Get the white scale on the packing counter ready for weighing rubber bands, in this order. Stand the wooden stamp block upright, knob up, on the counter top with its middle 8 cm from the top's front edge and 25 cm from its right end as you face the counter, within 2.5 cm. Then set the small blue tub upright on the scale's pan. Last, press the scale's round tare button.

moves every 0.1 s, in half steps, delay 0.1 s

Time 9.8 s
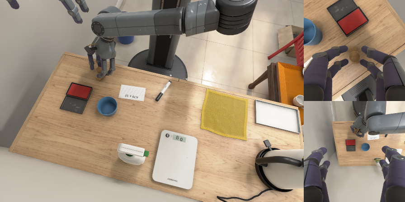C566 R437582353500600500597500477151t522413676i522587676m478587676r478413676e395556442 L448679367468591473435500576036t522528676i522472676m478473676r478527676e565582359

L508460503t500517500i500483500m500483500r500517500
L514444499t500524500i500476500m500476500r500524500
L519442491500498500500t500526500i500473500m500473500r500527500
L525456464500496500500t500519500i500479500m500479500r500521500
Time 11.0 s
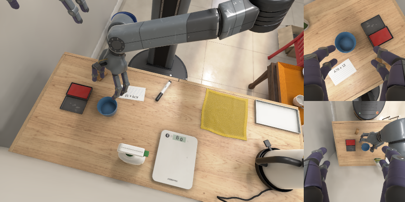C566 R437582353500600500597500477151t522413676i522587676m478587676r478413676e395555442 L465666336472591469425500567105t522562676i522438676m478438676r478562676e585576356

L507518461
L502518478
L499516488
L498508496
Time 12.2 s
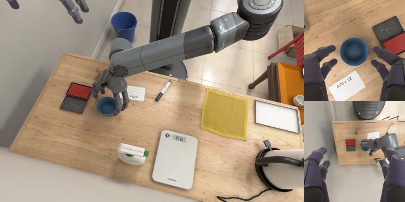C566 R437582353500600500597500477151t522413676i522587676m478587676r478413676e395555442 L463681325473591468424500565104t522561676i522438676m478438676r478562676e580584356

L495522492t500501500i500500499m500501500r500499500
L498506498t500498500i500505500m500505500r500495500
Lt499500500i500502500m500502500r500499500
Lt500499500i500504500m500504500r500496500
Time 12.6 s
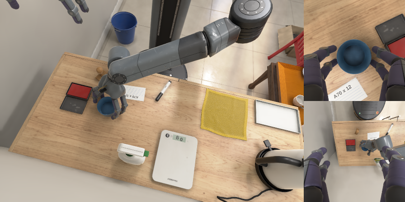C566 R437582353500600500597500477151t522413676i522587676m478587676r478413676e395555442 L461686323472591468424500565096t522557676i522442676m478443676r478556676e577588357

Lt500495500i500509500m500509500r500491500
Lt500496500i500505500m500504500r500495500
Li500505500m500505500r500495500
Lt500496500i500505500m500505500r500495500
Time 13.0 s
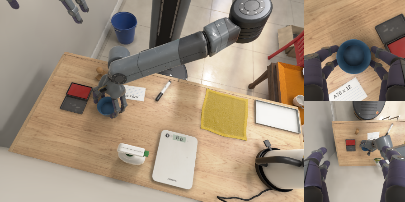C566 R437582353500600500597500477151t522413676i522587676m478587676r478413676e395555442 L461686323472591468424500565086t522554676i522449676m478449676r478550676e577588357

Lt500496500
Lt500495500i500505500m500505500r500495500
Lt500495500i500500499m500505500r500495500
Lt500499500i500501500m500501500r500499500
Lt500497499i500507499m500506499r500494499
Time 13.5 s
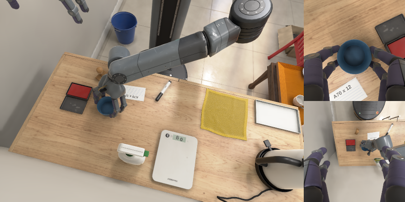C566 R437582353500600500597500477151t522413676i522587676m478587676r478413676e395555442 L461686323472591468424500565079t522549676i522451676m478453676r478546676e577588357

Lt500494499i500513499m500511498r500490498
Lt500491499i500515498m500514498r500487498
L502496500
L502478500
L502458498
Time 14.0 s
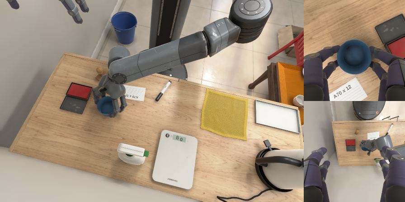C566 R437582353500600500597500477151t522413676i522587676m478587676r478413676e395555442 L461686323472591468424500565075t522548676i522454676m478455676r478545676e578587357

L504448498
L506450498
L506470498
L502488498
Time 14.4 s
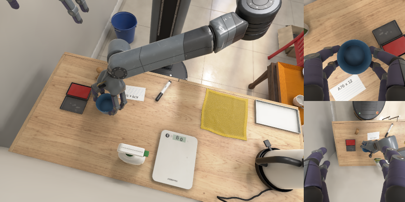C566 R437582353500600500597500477151t522413676i522587676m478587676r478413676e395555442 L462676322472591468424500565075t522548676i522454676m478455676r478545676e580583356

L500500500
hold
L504500500
L519500491500498500500
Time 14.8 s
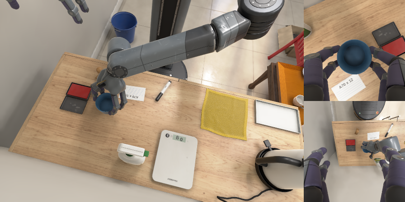C566 R437582353500600500597500477151t522413676i522587676m478587676r478413676e395555442 L462675322472591468424500565075t522548676i522454676m478455676r478545676e581582356

L538498477500496500500
L563498463500492500500e544484497
L581498454500490500500e560486499
Re500498498 L590496449500488500500
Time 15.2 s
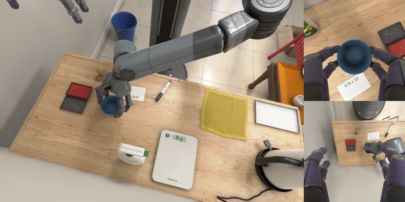C566 R437582353500600500597500477151t522413676i522587676m478587676r478413676e395556442 L470675317473591467422500562075t522548676i522454676m478455676r478545676e587581356

L594496447500488500500
L594500447500486498500e567494507
L592494443500486500500e563488509
L592498445502486500500e559494512
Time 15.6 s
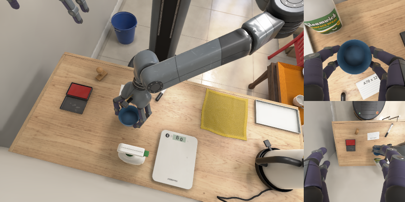C566 R437582353500600500597500477151t522413676i522587676m478587676r478413676e395555442 L493674304477590464416500554075t522548676i522454676m478455676r478545676e606579357

L592498443502486498500e555496512
L590496439500484498500e547498512
L587498437500484500500e543502513
L581494432500482500500e535500511
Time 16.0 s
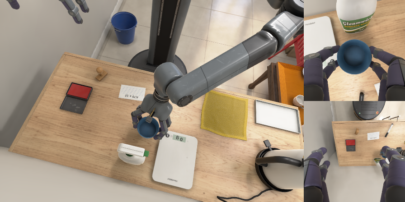C566 R437582353500600500597500477151t522413676i522587676m478587676r478413676e395556442 L511674293481591463411500545075t522548676i522454676m478455676r478545676e614579359

L579498428500482498500e525498508
L572498422498482498500
L564498417498484500500
L554504420500488500500
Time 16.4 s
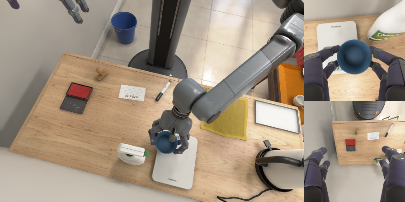C566 R437582353500600500597500477151t522413676i522587676m478587676r478413676e395556442 L530673275487591460405500532075t522548676i522454676m478455676r478545676e619580361

L545512430500492500500
L529524456498494500500
L515536481
L504536496
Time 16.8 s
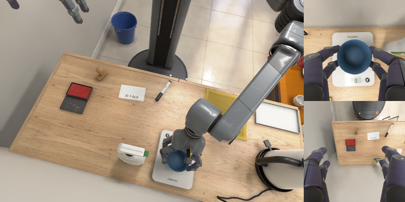C566 R437582353500600500597500477151t522413676i522587676m478587676r478413676e395556442 L538676263489591460404500526075t522548676i522454676m478455676r478545676e617583360

L500528500t500494500i500510499m500509499r500491499
L498516502t500498500i500503500m500503500r500497500
L500504500t500501500i500499500m500499500r500501500
Lt500502500i500498500m500498500r500502500
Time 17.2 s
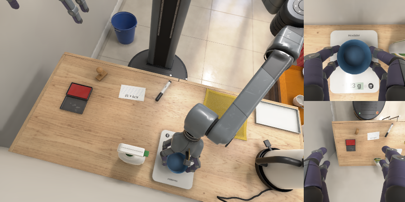C566 R437582353500600500597500477151t522413676i522587676m478587676r478413676e395556442 L538682262489591459403500526076t522548676i522453676m478455676r478545676e616586360

Lt500503500i500497500m500497500r500503500
Lt500504500i500496500m500496500r500504500
Lt500511500i500489500m500487500r500513500
Lt500508500m500489500
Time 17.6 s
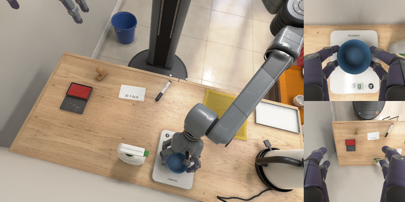C566 R437582353500600500597500477151t522413676i522587676m478587676r478413676e395556442 L538682262489591459403500526082t522552676i522450676m478452676r478548676e616586360

Lr500509500
hold
hold
hold
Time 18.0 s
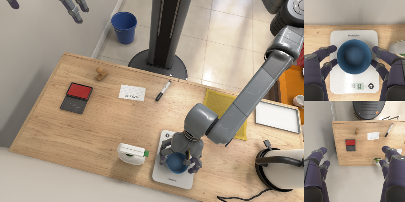C566 R437582353500600500597500477151t522413676i522587676m478587676r478413676e395556442 L538682262489591459403500526100t522559676i522441676m478441676r478559676e616586360

L503482508t500503500i500497500m500496500r500503500
L503462518
L504442532m500497500
L504438546
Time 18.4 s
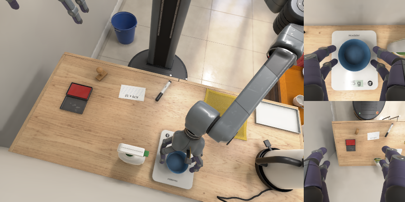C566 R437582353500600500597500477151t522413676i522587676m478587676r478413676e395556442 L539677264489590459403500526104t522562676i522438676m478438676r478562676e620582361

L490454559
L477480570e519474509
L471500572
L473506564502500500500
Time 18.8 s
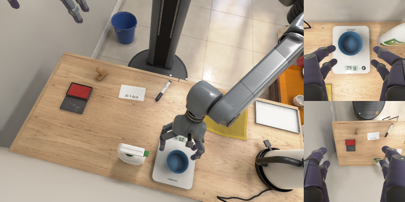C566 R437582353500600500597500477151t522413676i522587676m478587676r478413676e395556442 L536668278489590458403500526105t522562676i522438676m478438676r478562676e626576364

L476508554
L481504542
L486504531
L492504521
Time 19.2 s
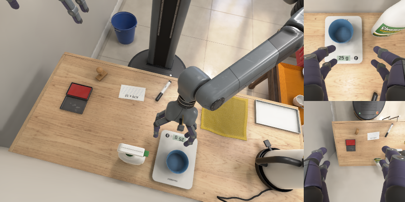C566 R437582353500600500597500477151t522413676i522587676m478587676r478413676e395556442 L531670289489590459403500526105t522562676i522438676m478438676r478562676e627576364

L495502510
hold
hold
hold
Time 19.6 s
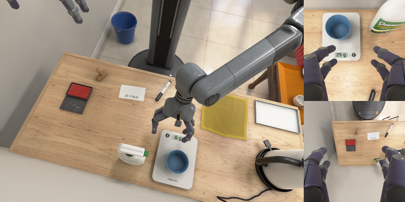C566 R437582353500600500597500477151t522413676i522587676m478587676r478413676e395556442 L531670291489591459403500526105t522562676i522438676m478438676r478562676e627576364

Lt500494502i500502502m500502501r500498501
Lt500470508i500514507m500519505r500486507
Lt500440506i500533510m500533510r500467510
Lt500418492i500543509m500542510r500457509
Lt500418475i500536505m500537505r500464505
